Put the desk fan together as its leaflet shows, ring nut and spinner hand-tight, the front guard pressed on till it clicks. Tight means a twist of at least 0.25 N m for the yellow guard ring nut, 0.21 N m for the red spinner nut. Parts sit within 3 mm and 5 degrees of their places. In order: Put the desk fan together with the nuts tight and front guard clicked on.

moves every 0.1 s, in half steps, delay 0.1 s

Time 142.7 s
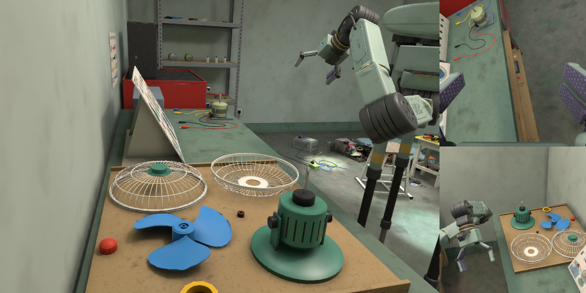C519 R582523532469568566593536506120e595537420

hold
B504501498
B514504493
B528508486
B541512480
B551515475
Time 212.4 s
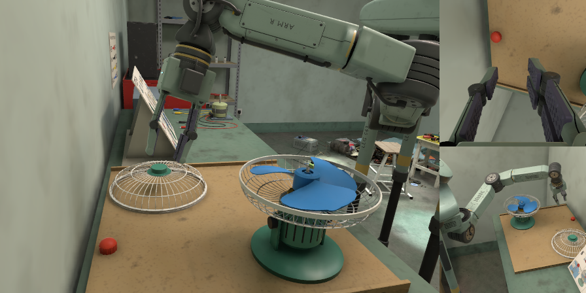C519 R475546377476594476594528519041e579509381

R421586480481598475500
R435594478481596477500
R451594479484588479500
R468584480487574484500
R483556485490544492500
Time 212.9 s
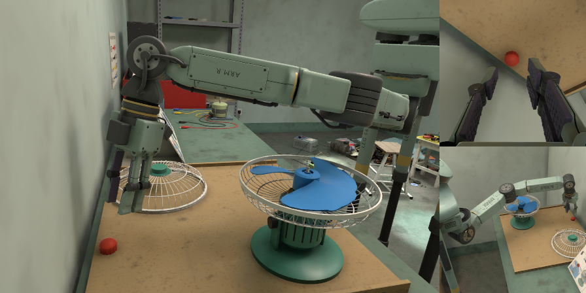C519 R457570372480596481578504438041e559522391

R494532489495518497500
R497512496498504500500
hold
hold
hold
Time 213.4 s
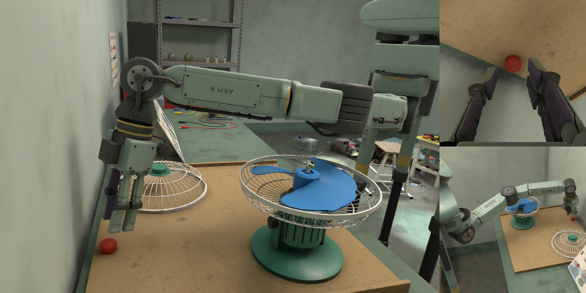C519 R455576371480596481569500427041e557526392

R495522493
R489542486
R488548488
R490538492
R495522497
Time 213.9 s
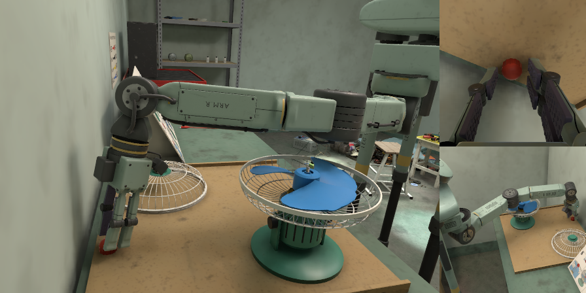C519 R453584368480596481569500427041e555530393

R498510498
R500502498
hold
R500502500500502500474
hold
R500502500500500500500
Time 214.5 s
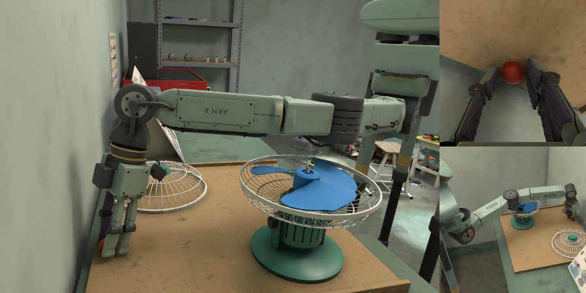C519 R453586368480596481568500427039e554532393

hold
hold
hold
hold
hold
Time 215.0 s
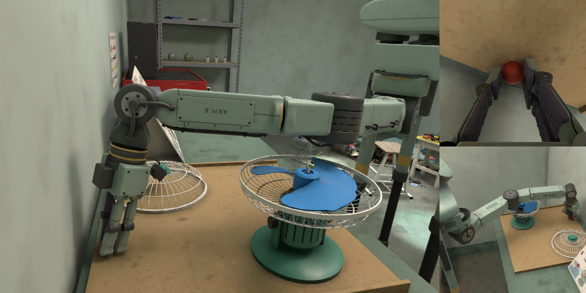C519 R453586368480596481568500427028e554532393

hold
hold
R502482502504488501500
R509458504509474502500
R520430509517446505500
R530410511525418505500
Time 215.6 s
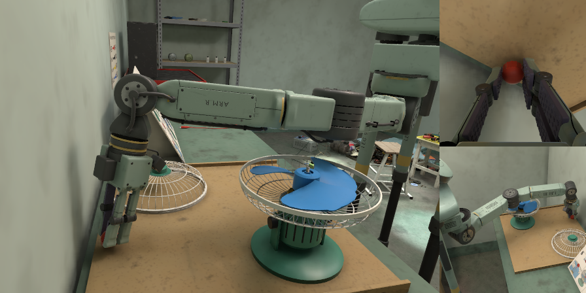C519 R454580369481597482578504437027e554530393

R545404510529404505500
R555408510529400501500
R569416508526398499500
R579422508526394497500
R590432504525394493500
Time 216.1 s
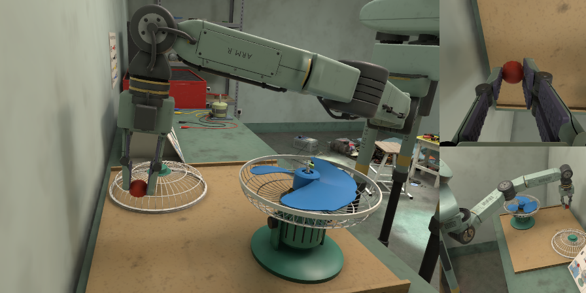C519 R469556372489599494596513526027e560518391

R594442503522396490500e559476467
R598452500520396488500
R600458500520396486500
R606464499517394483500
R608472498517396481500
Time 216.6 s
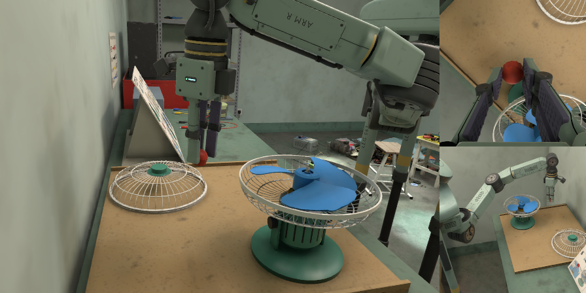C519 R494542372497600506531495595027e579511381

R609478498514396477500
R611484498512396475500
R611492496509396472500
R609498494509400470500
R597506494507410472500
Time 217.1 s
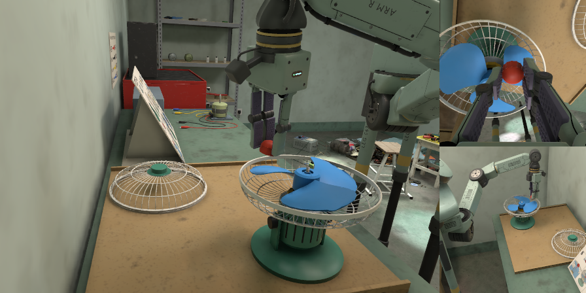C519 R524537372506598518438490578027e603505375

R581514497505426475500
R551518499503454483500
R520518498501482492500
R506512499502494498500
hold
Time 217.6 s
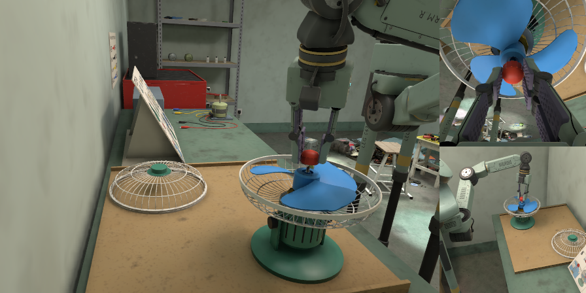C519 R538541371511596525409500542027e617502374

R500500500500500500500
hold
R500502498
R500506498
R498510498
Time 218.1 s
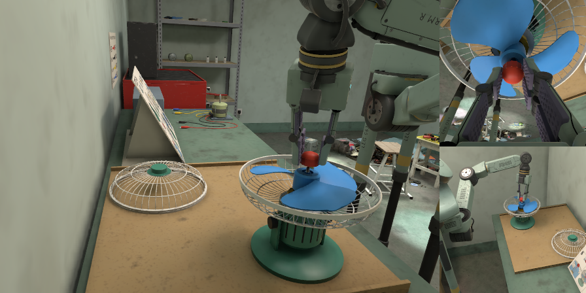C519 R538541371511596525409500541027e618503374

R498512498
R500512500
R502510500
R500508500500506500500
R498502500500532500500
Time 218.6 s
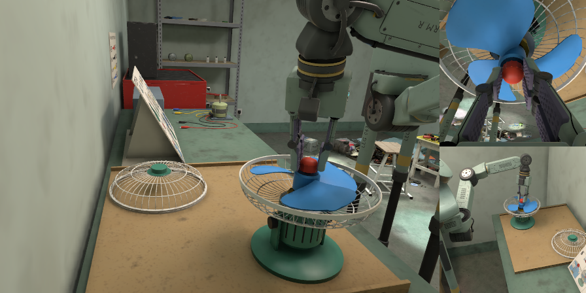C519 R538544371511596526409499542027e618504374

R498502500500560500500
R498502500500574500500
R496502501500578500500
R496502501500578500500e476498502
R496502503500576500500e485484509
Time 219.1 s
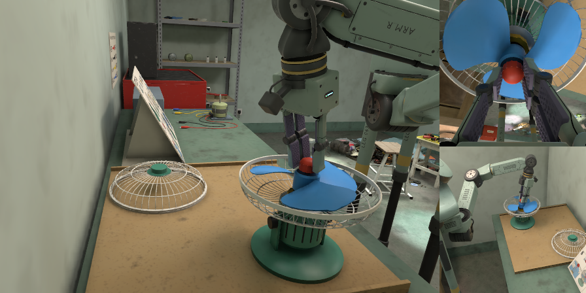C519 R538544371524596515448500585027e611506373

R498502502500576500500
R498502502500576500500e497490505
R498500502500578500500
R498500502500578502500
R498500502500578500500
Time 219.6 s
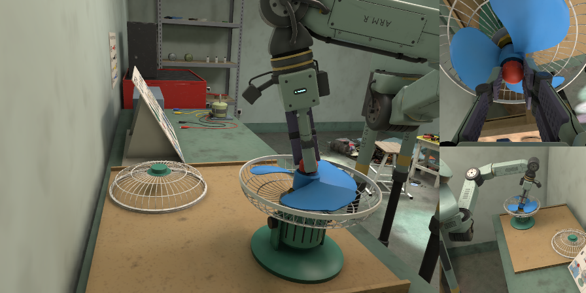C519 R537544372528596495517500599027e609503374

R498500502500576500500e520480509
R499500504500576500500
R499500504500576500500e526496499
R501500504502576500500
R501500504502578502500
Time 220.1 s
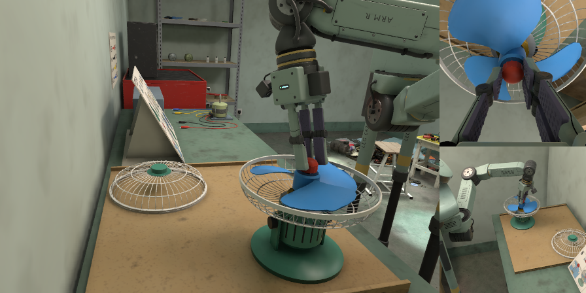C519 R538544373518596478578500563027e614502375

R501500504502578500500
R501500504502578500500
R501500504502576500500
R500500502502576500500e542514498
R502500502502576500500e547504503
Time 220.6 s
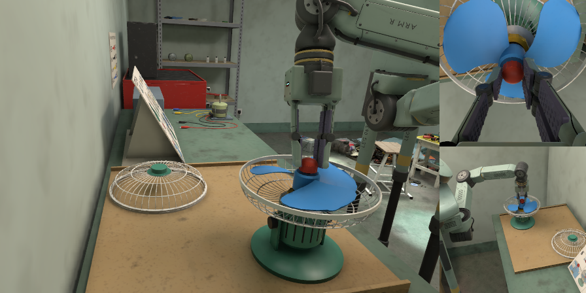C519 R538544373499596471600500496027e623508372

R502500502500572500500
R500500502500544500500
hold
hold
hold
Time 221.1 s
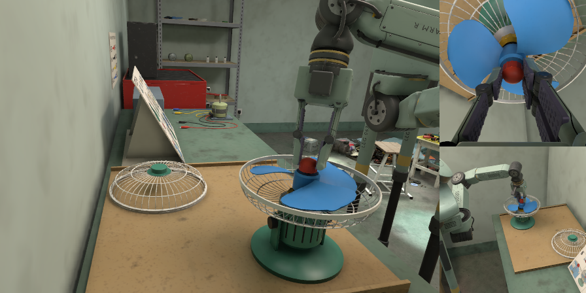C519 R539544373488596474590500456027e631511372

R498500502502500500513
hold
hold
hold
R502500500
hold
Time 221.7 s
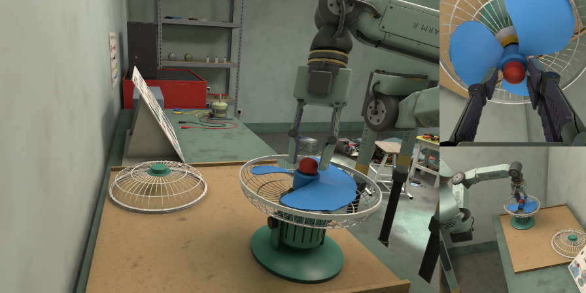C519 R539544373488596475590500455041e631511372

R500500500500492500500
R500500500505480503500
R500500500510460508500
R500500498516434511500
R499498496521414512500
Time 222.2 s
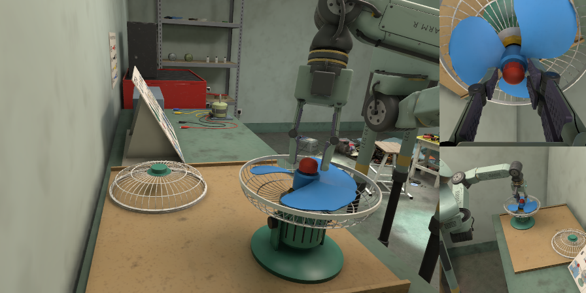C519 R539544373489597477595504471041e631510372

R500500498521404512500
R500500498520400510500
R499498496520398509500
R499500496517398505500
R500500498517398503500
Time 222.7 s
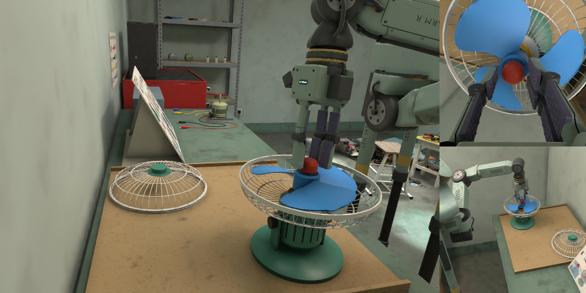C519 R539544372495599488581511557041e629506374

R500500498514400501500
R500500498514402499500e491490504
R500500498510398498500e490498500
R500500498504394499500e496496501
R500500500500392500500e500494502
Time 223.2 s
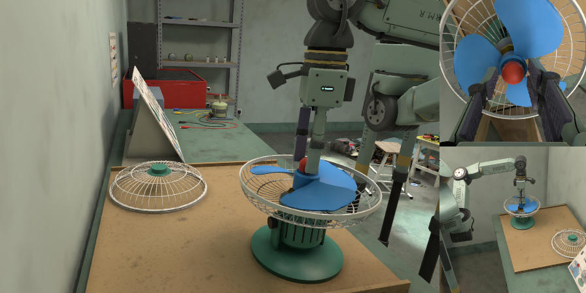C519 R538544372500600499500501600041e627501375

R500500500500388500500e500506498
R500500500500388500500e500500500
R500500500500390500500e500502500
R500498500500388500500e503494504
R500500500500388500500e500502500
